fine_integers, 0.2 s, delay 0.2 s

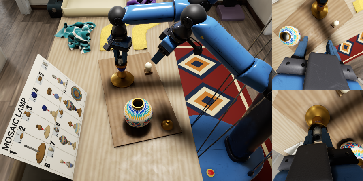R 590 -192 156, 0 0 -100, -92 38 0, 27. L 431 -64 285, 34 -27 -90, -62 -78 0, 56. Base. Camera 545 563 848, -2 -63 -78, -100 4 0
59006,-19242,15578,17446,-26096,46,2663,43082,-6435,28484,27639,-9710,6341,5599,0,0,0

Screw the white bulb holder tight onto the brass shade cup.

59131,-19253,15445,17345,-26160,41,4364,43120,-6447,28443,27638,-9707,6332,5599,1,5,1
